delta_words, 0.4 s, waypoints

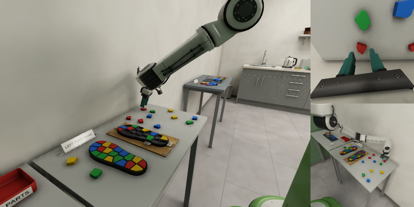R -69 368 1014, -26 96 8, -29 0 -96, 40. Base. Camera 414, 1 33 94, 100 -3 0

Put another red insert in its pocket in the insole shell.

R down 10 near 1 tipaway 0 B500500500
